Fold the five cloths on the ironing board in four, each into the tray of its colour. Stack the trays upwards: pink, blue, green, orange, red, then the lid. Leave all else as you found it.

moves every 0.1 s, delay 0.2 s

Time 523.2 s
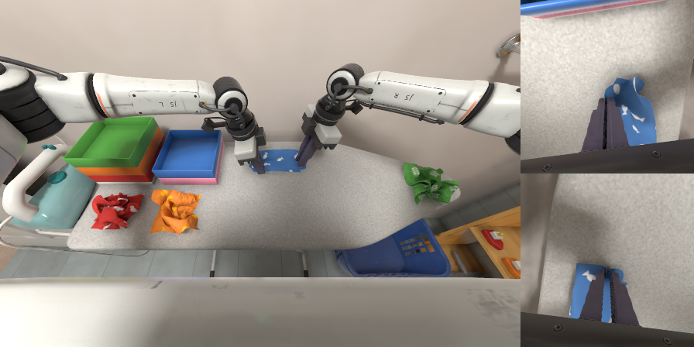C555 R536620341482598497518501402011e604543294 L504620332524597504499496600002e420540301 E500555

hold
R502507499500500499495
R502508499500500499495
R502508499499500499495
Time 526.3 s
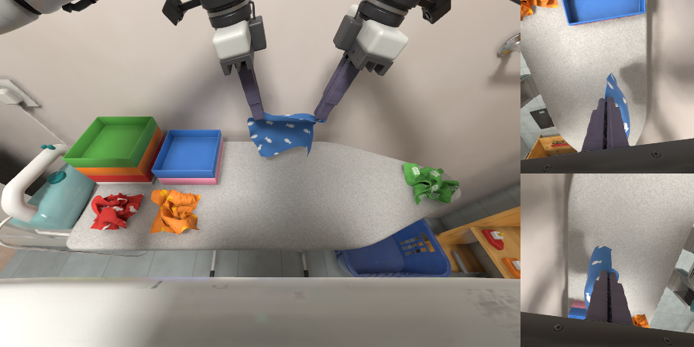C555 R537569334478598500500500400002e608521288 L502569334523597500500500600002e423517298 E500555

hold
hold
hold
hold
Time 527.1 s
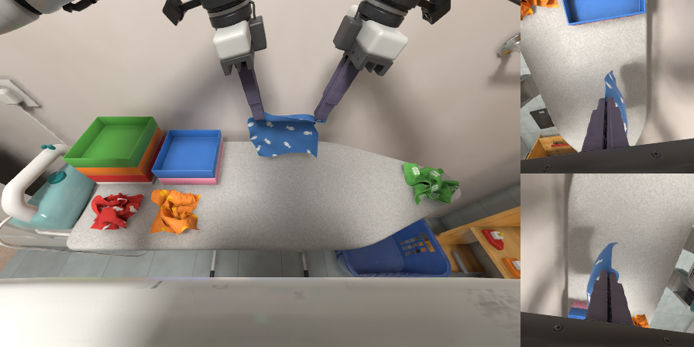C555 R537569332478598500500500400002e609521287 L502570332522597500499501600002e422516297 E500555

R497497462 L497497460
R497498460499500500500 L497498459
R497499458 L496499457
R496500457502500500500 L496499457502500500500
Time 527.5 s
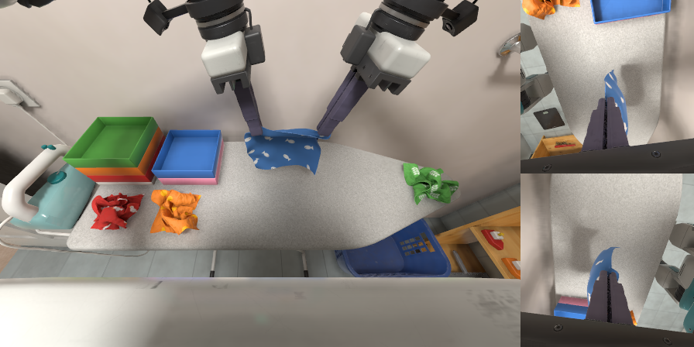C555 R535568316477597501500501400002e615521282 L501568316522598501499500600002e415514294 E500555

R496500458505500500500 L496500458505500500500
R497501460505500500500 L497502459506500501500
R497503462505500500500e509493487 L497503462506499501500e495486491
R498504465505501500500 L497503466505499500500e497485491
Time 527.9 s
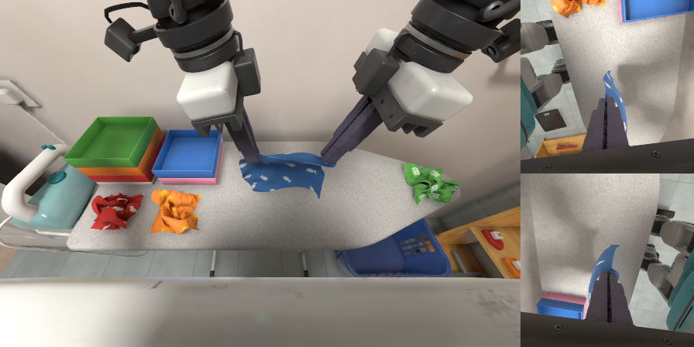C555 R534569296477597508500508400002e620520276 L499569296522597509499491600002e410510290 E500555

R498503470504501500500 L497503470504500500500
R498502482502500500500 L498502482502500500500
hold
hold
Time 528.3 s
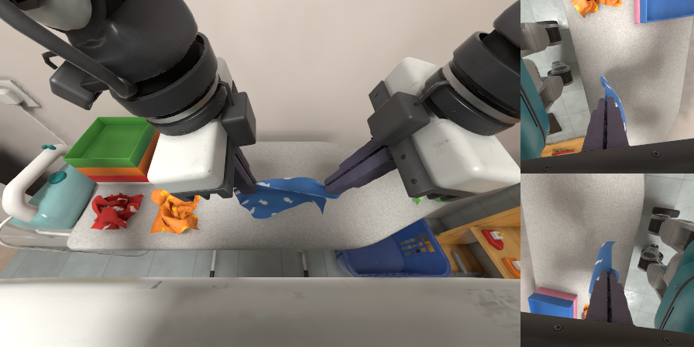C555 R533570286477596514499514401002e622517272 L498570285522597514498486599002e409505287 E500555

hold
hold
hold
R500507504499500500500 L500508505499500500500
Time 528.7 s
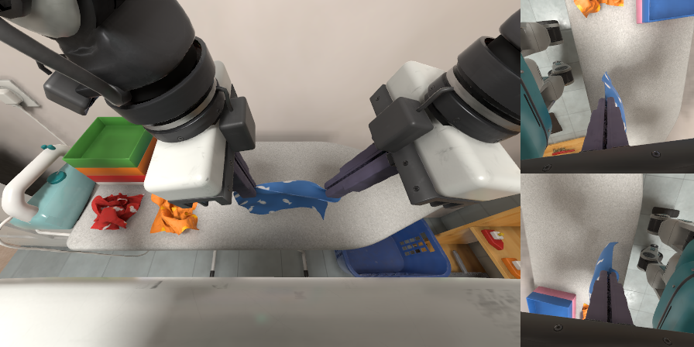C555 R533570286477596513499513401002e622517272 L498570285522597514498486599002e409505287 E500555

R500515509498500499500 L500516510498500500500
R500520513498500499500 L500520513498500500500
R500521514498499500500 L500520514498501500500
R500521515497499500500 L500521515497501500500
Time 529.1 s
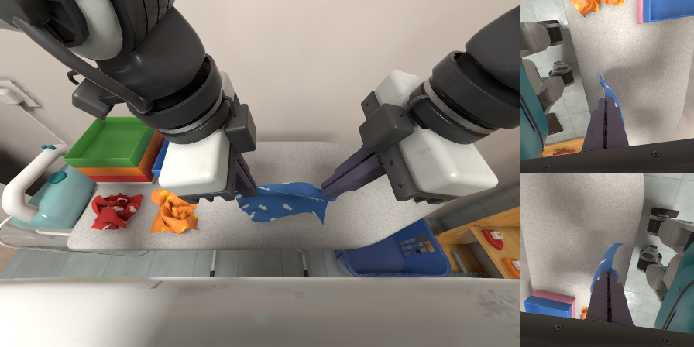C555 R533575289478597511499511401002e622520274 L498575289522597511498489599002e409509289 E500555

R501522516497500500500 L500522516497500500500
R500523517497500500500 L499523517497500500500
R500524518497500500500 L499524518497500500500
R500524518496499500500 L500524519496500500500
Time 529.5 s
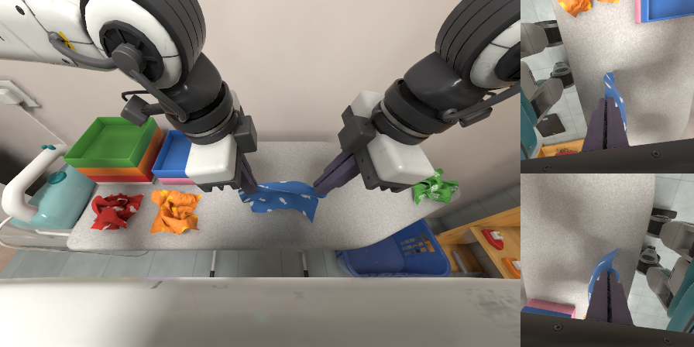C555 R533585296478597506500506400002e621526277 L498585296522597506499494600002e408517292 E500555

R500524519496499500500e496510507 L500524519496500500500
R500524519496500500500e494510508 L500525519496501500500
R501524520495500500500e492509509 L500524519495501500500
R501524520495500500500e491512510 L500524520494500500500
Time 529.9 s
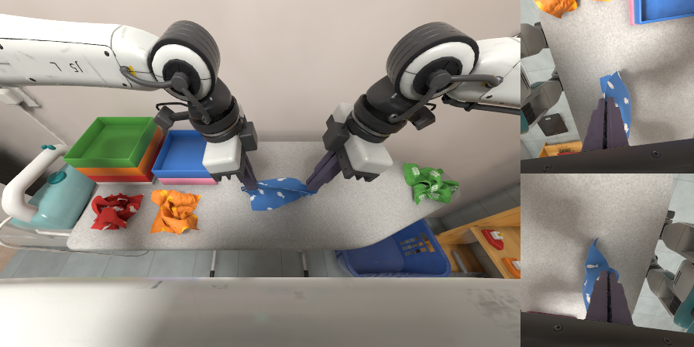C555 R533596304478597499501499400002e619531281 L498596304522598499500501600002e409525295 E500555

R500523520495499500500e491512510 L500523520495500500500
R500522520495499500500 L500522520495501500500
R500521520494500500500 L499521520494501500500e508515505
R500519521494500500500 L500519521494500500500e510510505
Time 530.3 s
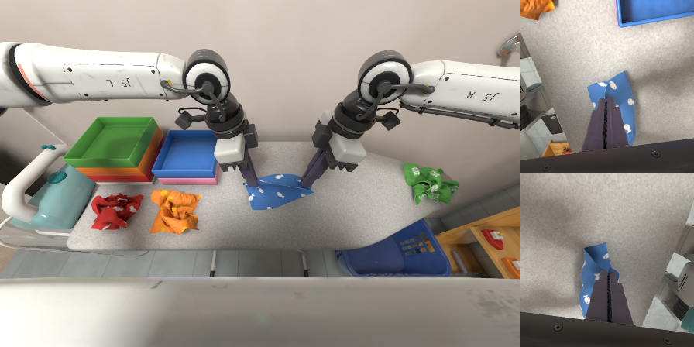C555 R533607314478597489502489401002e615536285 L498607314522597489501511599002e412532297 E500555

R500518520495499500500 L500518521495500500500e511513505
R501516520495499500500 L500515520495501500500e513514505
R500512521495500500500 L500512521495501500500e515510505
R500509520496500500500 L500509520496500500500
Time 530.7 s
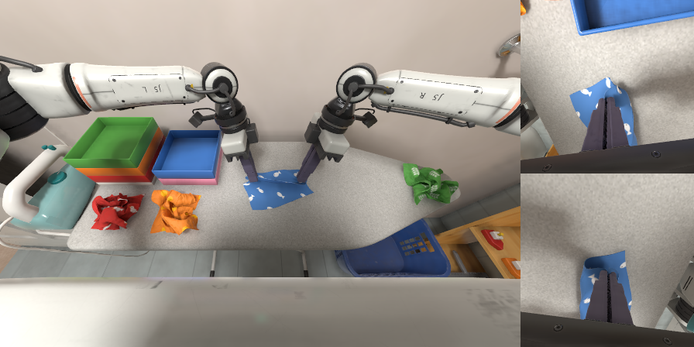C555 R533615323478595480503480402002e608541290 L498615323522596480502520598002e418539300 E500555

R500506518497499500500 L500506518496500500500
R500504511498499499500 L500503511
R500501504
hold
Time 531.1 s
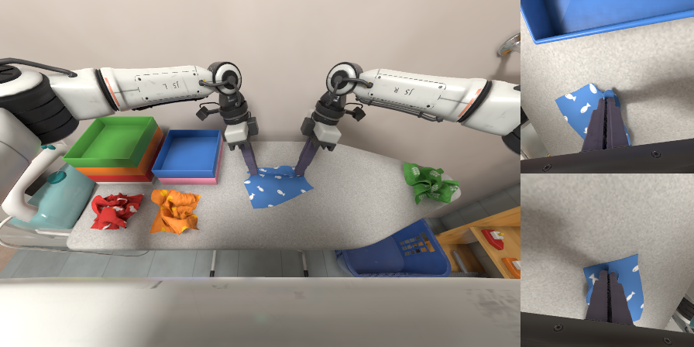C555 R533617329478594475503475403002e601543294 L498617329522594476502524597002e423542301 E500555

hold
hold
hold
R499494505502499500500 L498495503502498500500
R498489509504497500500 L497490505504496500500
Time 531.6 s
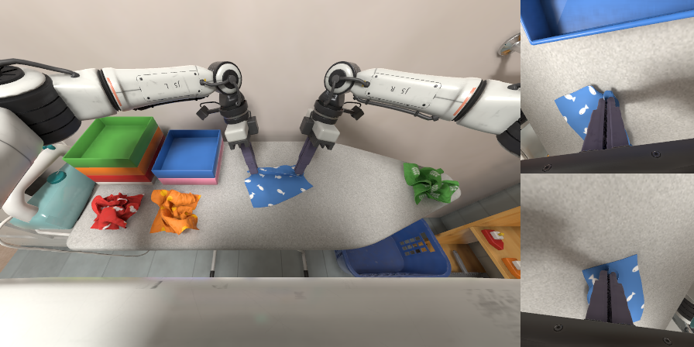C555 R533617329478595476503476403002e601543294 L498617329522595476502524597002e423541301 E500555

R496487512506496500500 L496488506505495500500
R496489513506496501500 L495489507505495500500
R496492514506496501500 L495492508506494501500
R495495515506495500500 L495495509506494501500
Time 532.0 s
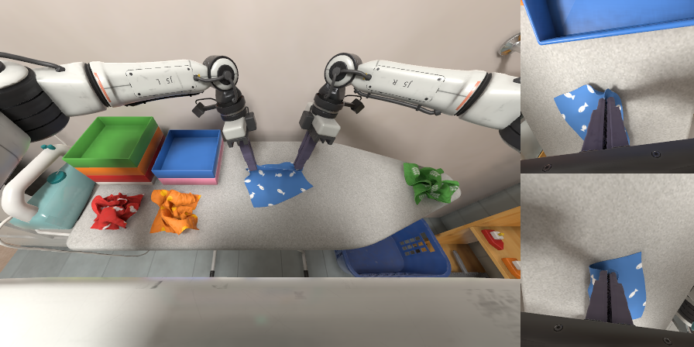C555 R531612334479596482508483402002e600540295 L497612332524596485496517598002e419538300 E500555

R495498516506495500500 L495498510506494501500
R495500518506495501500 L495500511505493501500
R495502517506495501500 L496502510505494501500
R495504517505496501500 L496504510505494501500
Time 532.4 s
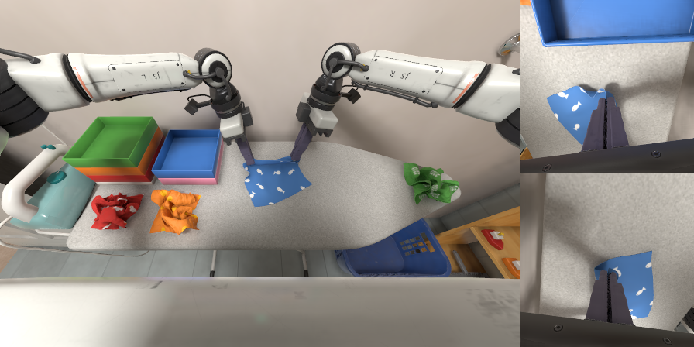C555 R529611340479597488515491401002e597540297 L495611335523597494487509599002e416535299 E500555

R495505516505496501500 L496505510505494501500
R495506514504496500500 L496506509504496501500
R498504509503498500500 L498504506503498500500
L499501502501499500500
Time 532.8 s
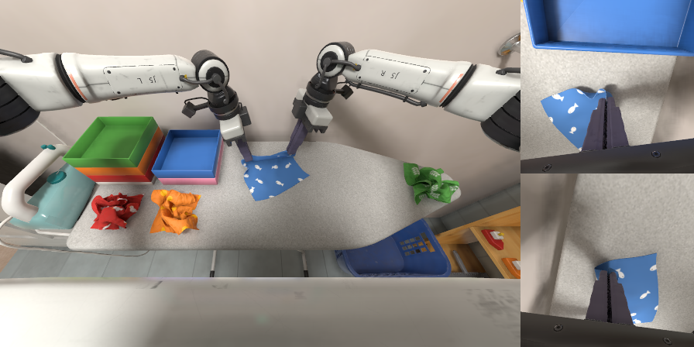C555 R527613348478597494522499402002e594541298 L493613340522597504478501598002e415535299 E500555

hold
hold
hold
R501489498500501500500 L500489501501501500500
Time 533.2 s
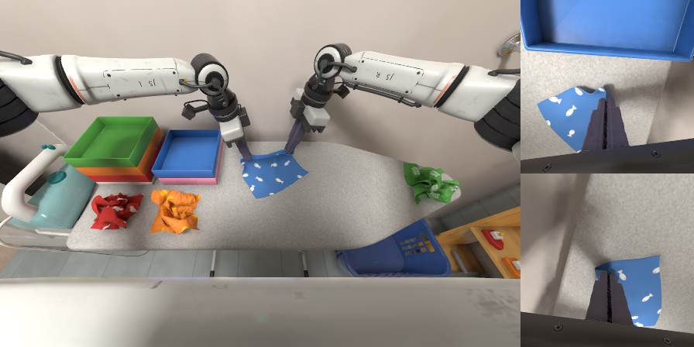C555 R527613349478597495522500403002e594541298 L493613341522597505478500597002e415535298 E500555

R503478497501503500500 L501478501501502501500
R504471497502504500500 L502471501501503501500
R505470496502505500500 L503469501502504501500
R504467496502505500500 L503467502502505501500
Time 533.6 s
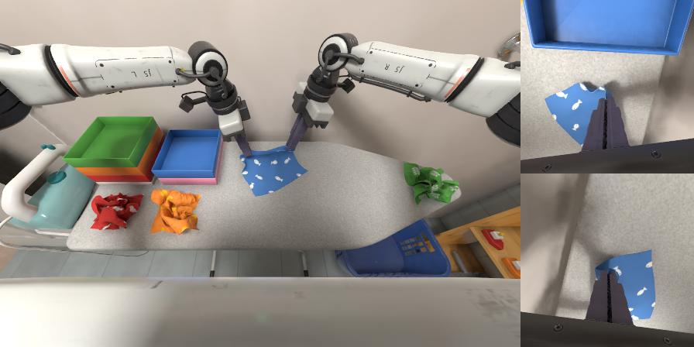C555 R528604347477597498518502402002e597538297 L494604341522597506481498598002e415532298 E500555

R505466495502506500500 L504466502502506501500
R506466495502507500500 L505465504503507500500
R506466496502508500500e509480492 L505466504503507500500
R505467496502508500500 L505468505503507500500
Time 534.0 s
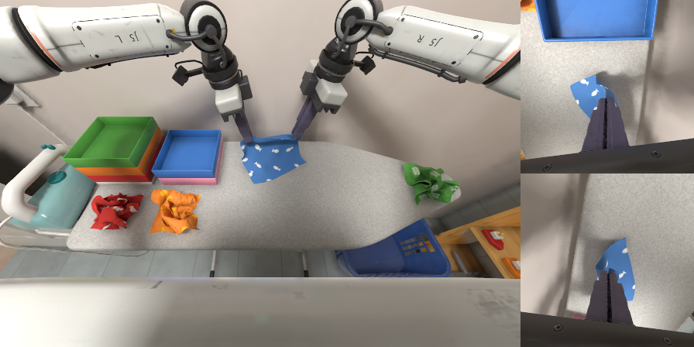C555 R530589346477597504508506400002e601531294 L495589342522597508491494599002e416525298 E500555

R505469496503508500500 L505469506503507500500
R505472496502507500500 L505472506502507500500
R505476497502506500500 L505476505502506500500
R503486498501504500500 L503486504502504500500
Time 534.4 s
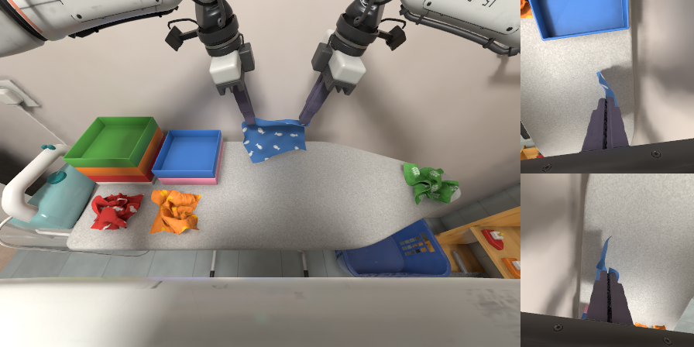C555 R532576344478597510496510401002e605523291 L498576345523597508501491600002e420520298 E500555

R501495499
L500500500
hold
hold
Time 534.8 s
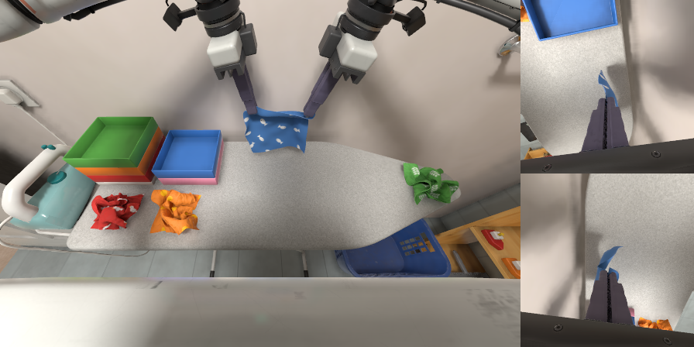C555 R533573343478597512494510401002e605522290 L498573345523597509504490599002e421518298 E500555

hold
R500502499 L499501500
R500507495499501500500 L499507497499501501500e499498499
R500513491498502500500 L500513493498502501500e498502500
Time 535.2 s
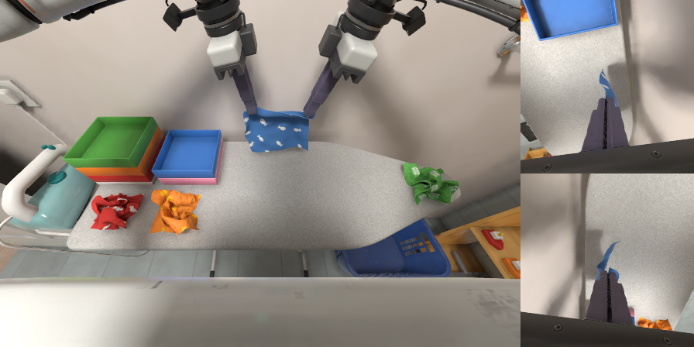C555 R533574343478597511494510401002e605522290 L498574345523597509504490599002e421518298 E500555

R500516488497502500500 L500516490498503500500
R500518486497501500500 L499518489497503500500
R500519485497501500500 L499519487497502500500
R501520485497501500500 L500519486497501500500
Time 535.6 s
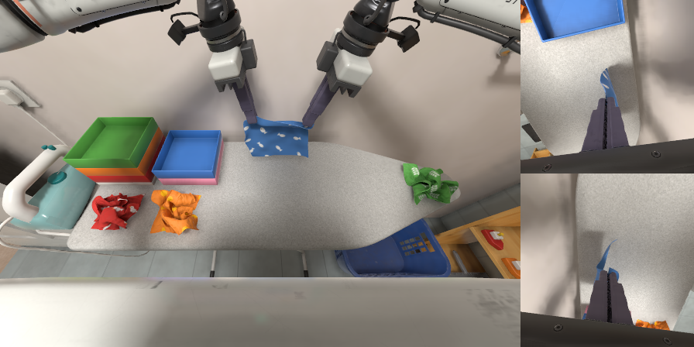C555 R533581338478597508491506401002e608525289 L498581341523597504508494600002e419521298 E500555

R501520484497501500500 L500520484497501501500
R500520483497500500500 L500521483496502501500
R500521482497500500500 L500521483
R500522481497501500500 L500521483498501500500
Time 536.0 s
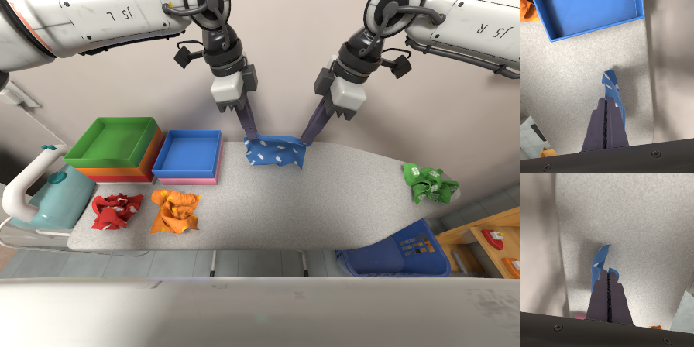C555 R533590330478597504491502400002e610529288 L498590334522598499510498600002e417525298 E500555

R500521481 L500521482
R500521482 L500521482499501500500
R500521481 L500521482
R500521480500501500500e509504493 L499520482500501500500
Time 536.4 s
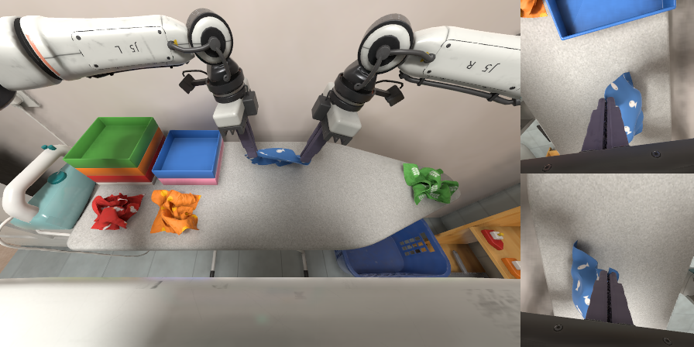C555 R533599323478598502490500401002e613533286 L498599327522598498510500599002e415529298 E500555

R500519480 L500519481e494504498
R500517479500501500500 L500519480500501500500
R501517479 L500517480
R500517479499501500500 L499517480499501500500
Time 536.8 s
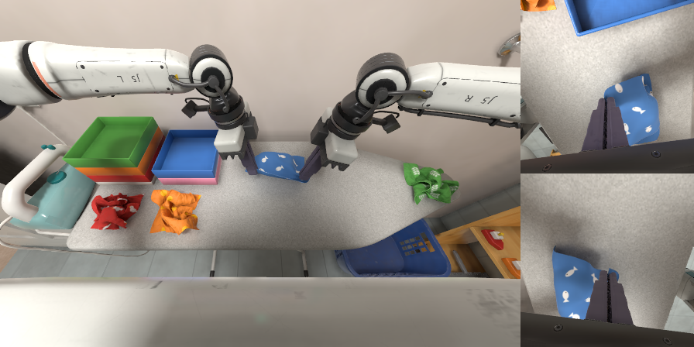C555 R533608313478598503488501401002e616535283 L498608317522597498512500599002e412531297 E500555

R500515479 L500514480
R500512479500501500500 L500512480500501500500
R501509478 L500509479
R501507479 L500507479
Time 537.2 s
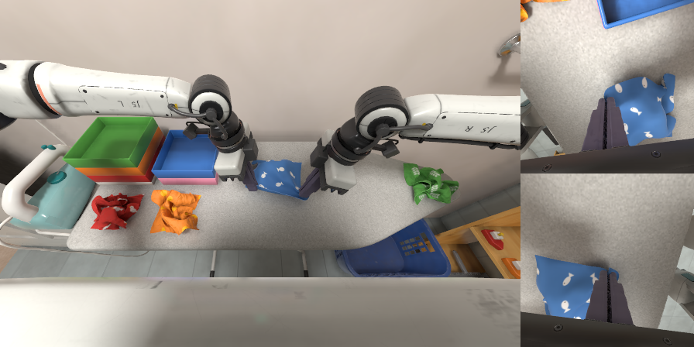C555 R533614304478597503487500401002e619538281 L498614308522597498513500599002e411534297 E500555

R500505480 L499505480
R500503482 L499503482
R500502489 L500501489
hold
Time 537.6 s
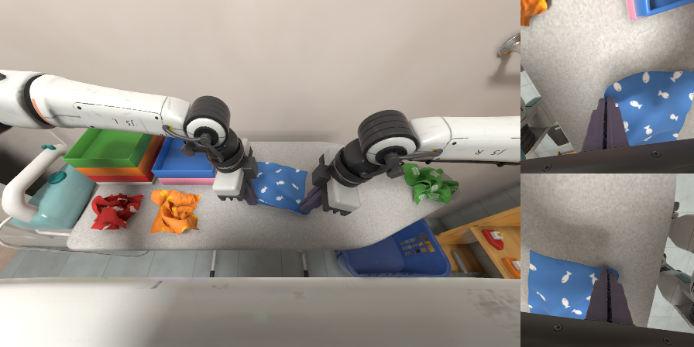C555 R533616296478597503487500401002e621539279 L498616300522597498513500599002e410535296 E500555

L500500500
hold
hold
R500499500500500500540 L500500500500501500540
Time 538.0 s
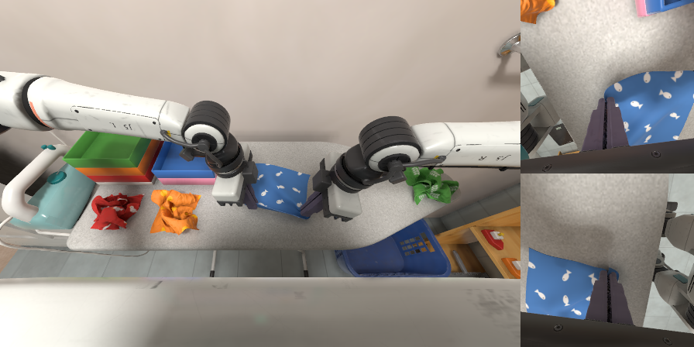C555 R533616295478597503487500401002e621539279 L498616300522597497513500599002e410535296 E500555

R500500500500500500540 L500500500500501500540
R500500500500500500540 L500500500500500500540
R500500500500500500540 L500500500500500500540
R500500500500500500540 L500500500500500500532
R500500500500500500525
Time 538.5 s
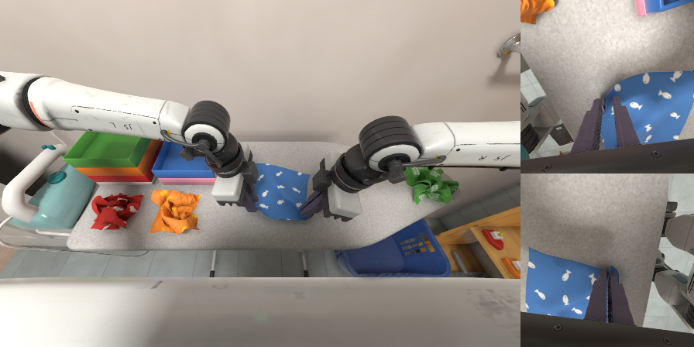C555 R533616295478597503487500401025e621539279 L498616300522597497513500599041e410535296 E500555

hold
hold
hold
hold
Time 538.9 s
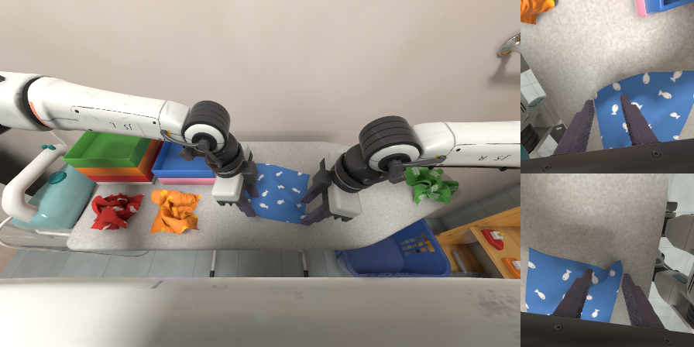C555 R533616295478597503487500401050e621539279 L498616300522597497513500599051e410535296 E500555

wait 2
R501490498 L499490499
R502480498 L499481499
R503477500 L497478502500501501500e499486498
R503480504499501500500 L495480506e498486497
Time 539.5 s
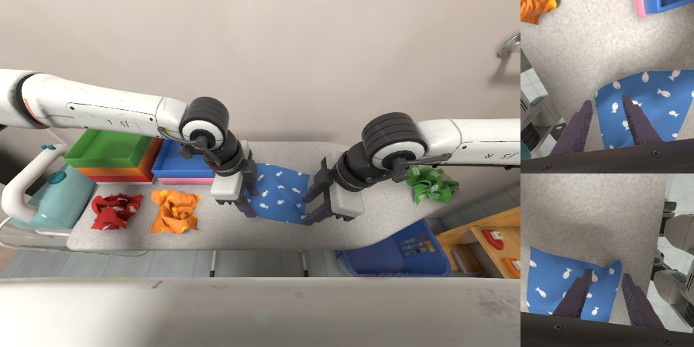C555 R533612295478597503487500401050e621538278 L498612300522597497513500599051e409533296 E500555

R502484513499501499500 L493484516500501501500
R502488521500502498500e496492505 L491488524500501501500
R501494523e494492506 L493494527500501501500
R500500523500501500500 L495500526500501501500
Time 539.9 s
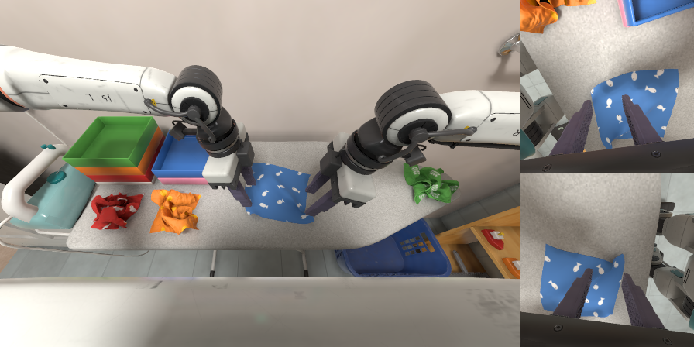C555 R534604301479598503485500401050e621534279 L495604308521598497515500599051e408529295 E500555

R499504522500501500500 L497505523500501500500
R499506519500501500500 L497506521500501500500
R499505511 L498505513
R500502504
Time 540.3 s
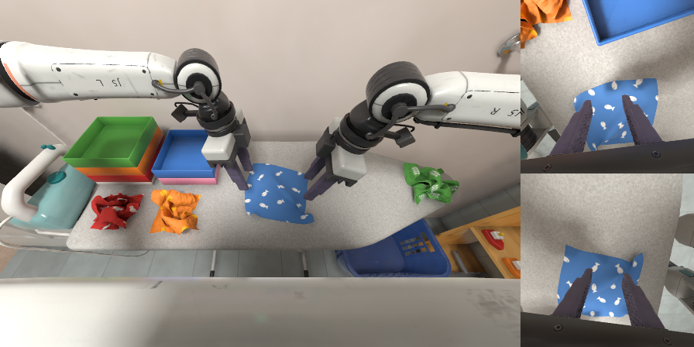C555 R534606310479598503483499401050e618534281 L493606317520598496517501599051e409530295 E500555

hold
hold
R497502487500502498490
R494504475500503496477
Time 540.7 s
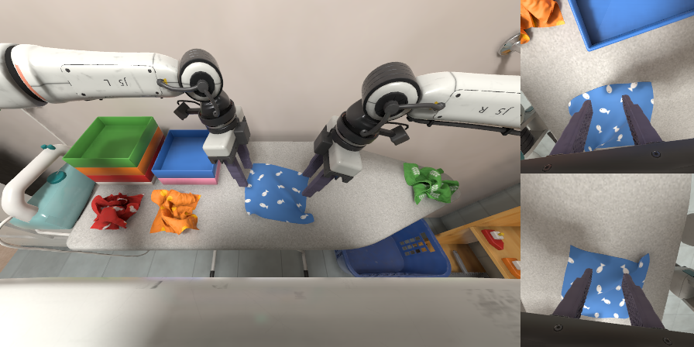C555 R534606310479598503483500401050e618534282 L493606318520598496517500599051e409531296 E500555

R493508472499503495500
R494512475499504495470
R495516481499504495500
R496518488499502496500
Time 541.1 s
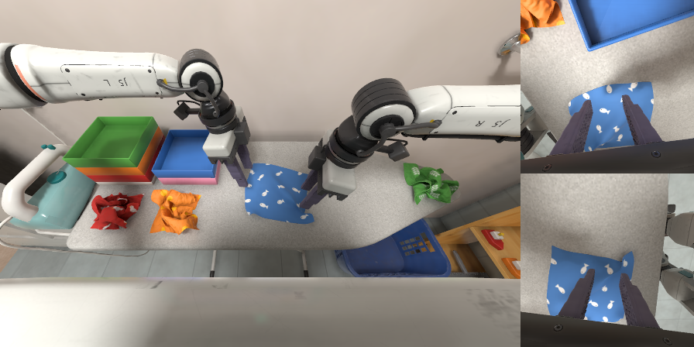C555 R531609300486599503478500402021e614534285 L493606317520598496517500599051e409531296 E500555

R497522493499501498500
R498523496
R499514498
R499504500
